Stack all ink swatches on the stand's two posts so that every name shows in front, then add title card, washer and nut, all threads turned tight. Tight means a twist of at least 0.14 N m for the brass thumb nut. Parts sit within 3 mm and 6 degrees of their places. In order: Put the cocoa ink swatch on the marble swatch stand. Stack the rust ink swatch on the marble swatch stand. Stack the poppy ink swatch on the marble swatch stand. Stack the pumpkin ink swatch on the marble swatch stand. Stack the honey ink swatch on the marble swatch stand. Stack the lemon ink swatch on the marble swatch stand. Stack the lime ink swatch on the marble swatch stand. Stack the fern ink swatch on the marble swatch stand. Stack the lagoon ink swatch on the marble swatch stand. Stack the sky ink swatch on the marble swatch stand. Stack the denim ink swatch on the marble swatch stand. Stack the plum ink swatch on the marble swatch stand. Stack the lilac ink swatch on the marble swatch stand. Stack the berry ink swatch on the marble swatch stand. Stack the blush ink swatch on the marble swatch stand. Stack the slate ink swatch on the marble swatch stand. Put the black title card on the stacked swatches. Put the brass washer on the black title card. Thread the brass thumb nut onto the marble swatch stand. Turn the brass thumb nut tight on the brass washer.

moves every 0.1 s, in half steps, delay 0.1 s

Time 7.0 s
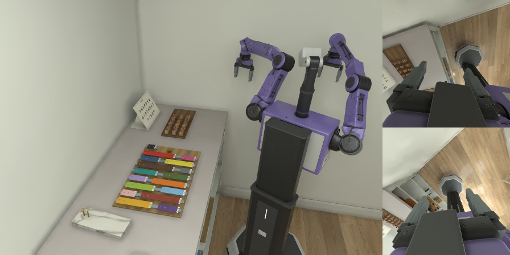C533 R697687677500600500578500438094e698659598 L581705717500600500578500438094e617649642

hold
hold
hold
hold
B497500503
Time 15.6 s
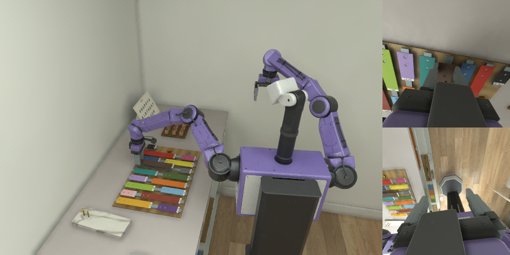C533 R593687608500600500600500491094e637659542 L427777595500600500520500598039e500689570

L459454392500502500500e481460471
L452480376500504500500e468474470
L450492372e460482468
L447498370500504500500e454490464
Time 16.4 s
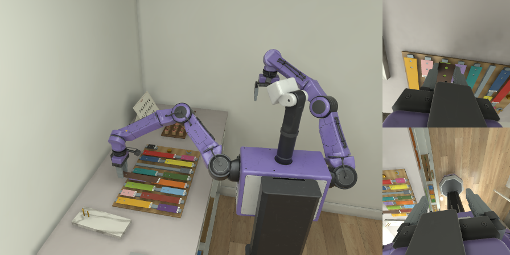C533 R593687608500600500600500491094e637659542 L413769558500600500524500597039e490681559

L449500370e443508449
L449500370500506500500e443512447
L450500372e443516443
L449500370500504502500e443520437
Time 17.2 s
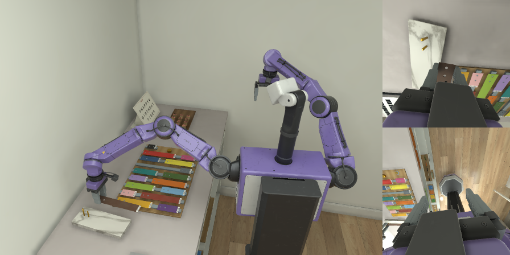C533 R593687608500600500600500491094e637659542 L394769511500600501530499595039e470686539

L470508421
L482506455
hold
hold
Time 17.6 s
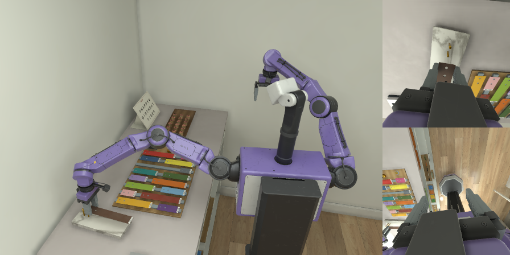C533 R593687607500600500600500491094e637659542 L389770498500600500531500595039e464691529

hold
hold
L484498507502500504500
L467496512502502508500
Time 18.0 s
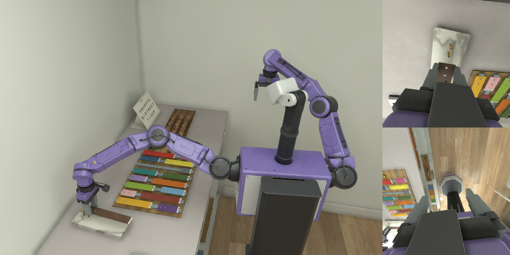C533 R593687608500600500600500491094e637659542 L389770498500600500531500595039e464691529

L449500519505502512500
L445504521505502512500
L459510516504500510500
L476512509
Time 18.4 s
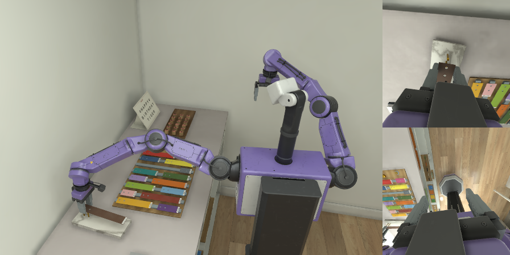C533 R593687608500600500600500491094e637659542 L381770501495600502532500595039e462694526

hold
hold
L502500500
hold
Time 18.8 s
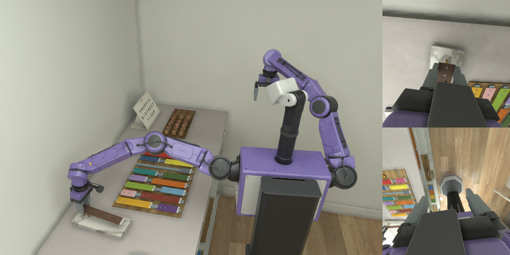C533 R593687608500600500600500491094e637659542 L379771502493600503532500595039e461696524

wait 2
L498502500
L496506502
L496510502
L498510500
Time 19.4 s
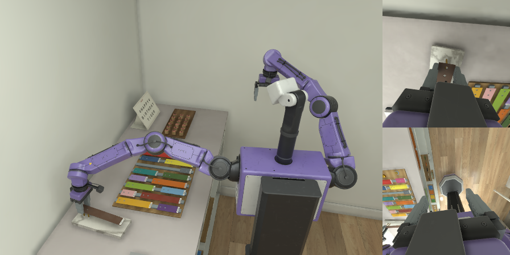C533 R593687608500600500600500491094e637659542 L379772502493600503532500595039e461697524

L500510500
L500510500
L500512500
hold
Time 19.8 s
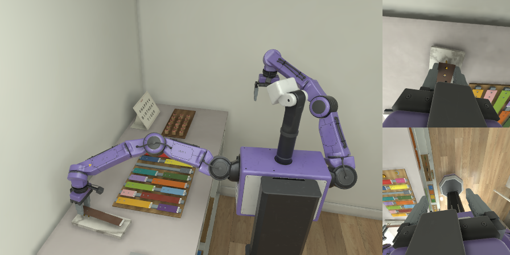C533 R593687608500600500600500491094e637659542 L379773502493600503532500595039e461698524

L498504500
L496502500
hold
L500504500498500496500
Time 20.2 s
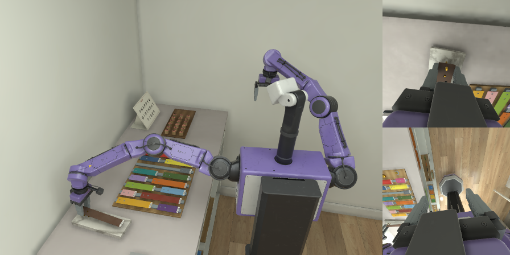C533 R593687608500600500600500491094e637659542 L378775502493600503532500595039e460699523

L500508500496500492500
L502512500495500488500
L502512500497500490500
L502512500498500492500
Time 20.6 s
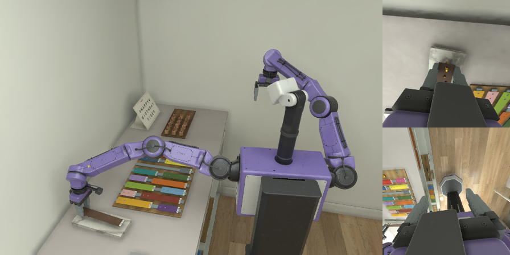C533 R593687608500600500600500491094e637659542 L378776502496600501532500595039e459701522

L502510500
L502510500
L502512500
L500512500
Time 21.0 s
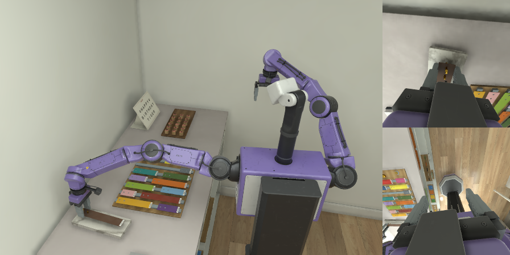C533 R593687608500600500600500491094e637659542 L379778502500600500532500595039e458704520

L500512500
L500512498
L500510500
L500510500
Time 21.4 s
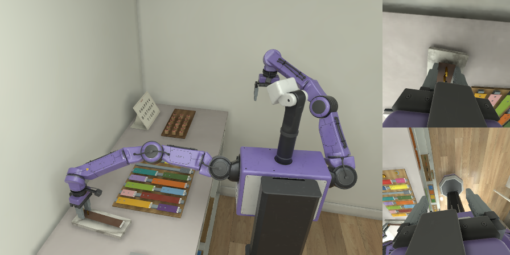C533 R593687608500600500600500491094e637659542 L379780502500600500532500595039e458705519

L500510500
L502512500
L502512500
hold
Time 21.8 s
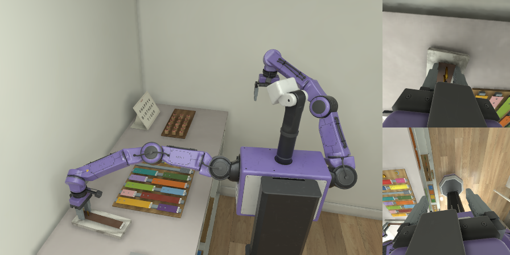C533 R593687608500600500600500491094e637659542 L378782502500600500532500595039e458706519

hold
L500500500
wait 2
L500500500500500500510
L500500500500500500508
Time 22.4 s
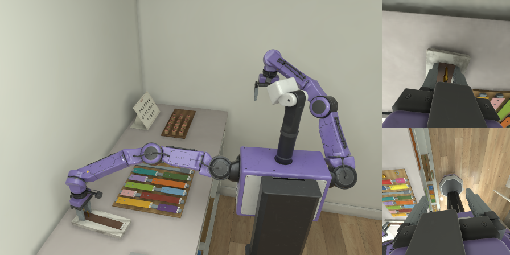C533 R593687608500600500600500491094e637659542 L379783502500600500532500595039e458707519

hold
hold
L502496500
L502478500
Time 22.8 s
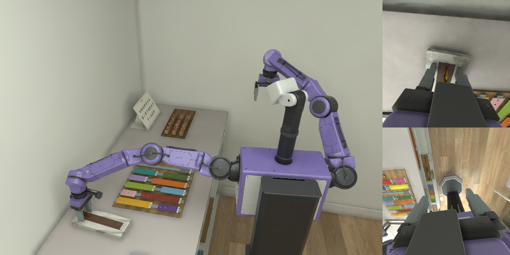C533 R593687608500600500600500491094e637659542 L379783502500600500532500595049e458707519

L502458500
L504436502
L514426507
L541434520500498500500
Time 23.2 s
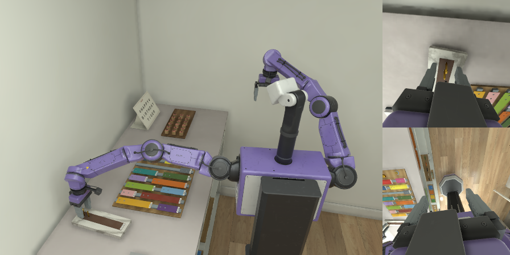C533 R593687608500600500600500491094e637659542 L379778502500600500532500595047e459704520

L572454538500496500500
L599476555500496500500e565410601
L615490564500496500500e575420604
L621498566500494498500
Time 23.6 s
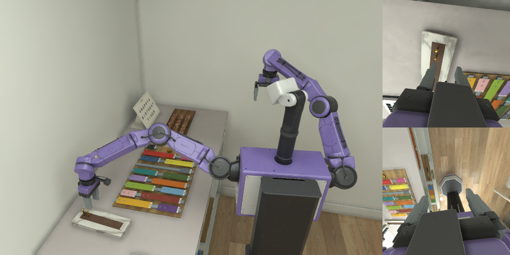C533 R593687607500600500600500491094e637659542 L391768508499600500530500595047e465690531

L623500564500492498500
L623502564500492498500
L623502564500492498500e594454569
L623502564500494498500e595462563
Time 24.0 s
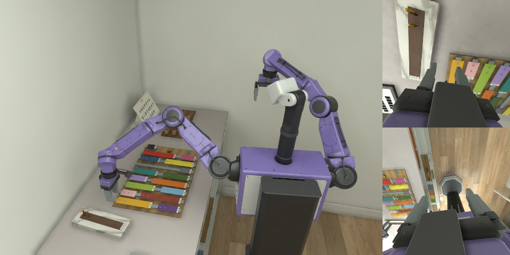C533 R593687607500600500600500491094e637659542 L411768519499600500526500597047e480678547

L621506564500494498500e597468555
L619516562500494498500e594474547
L613528560500494498500e586482540
L592544547e560494529
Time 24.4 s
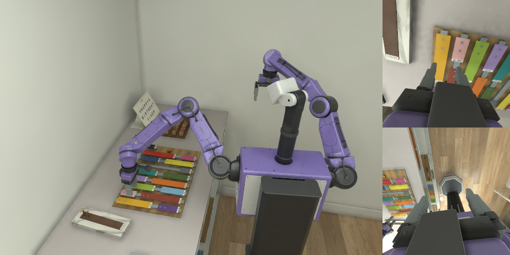C533 R593687608500600500600500491094e637659542 L431770530499600500522500598047e496672557

L564554535e531504520
L535552518e504512510
L514540507e492512504
L504522500e490508501
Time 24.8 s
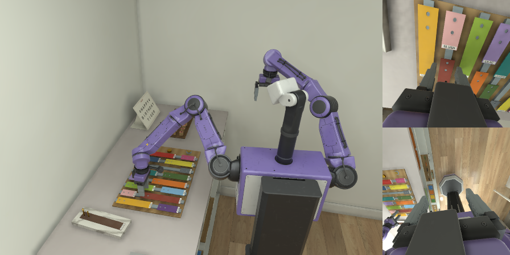C533 R593687608500600500600500491094e637659542 L442778536499600500521500598047e504672561

hold
hold
hold
hold
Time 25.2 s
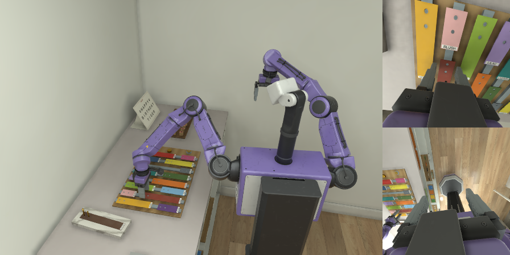C533 R593687608500600500600500491094e637659542 L442780536500600500521500598047e503673561

L498510502
L498520502
L500526502
L500522502
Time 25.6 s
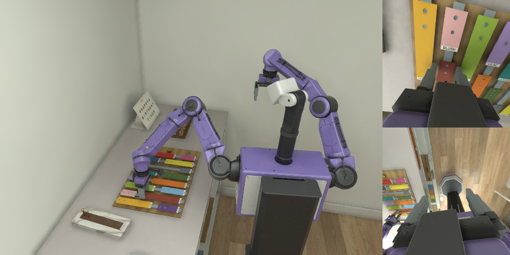C533 R593687608500600500600500491094e637659542 L442782536500600500521500598047e502674562

L500514502
L500506500
hold
hold
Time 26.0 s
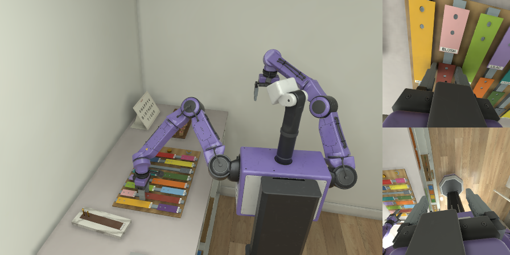C533 R593687608500600500600500491094e637659542 L442784536500600500521500598047e501675562

hold
L500500500500500500487
hold
hold
hold
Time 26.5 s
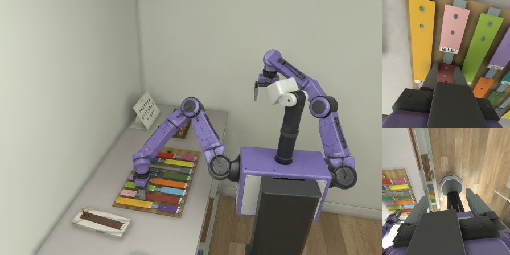C533 R593687608500600500600500491094e637659542 L442784536500600500521500598039e501675562

L500488500
L500468500500500500494
L488442493
L469420482e511478489
L440418465500502502500e485486481
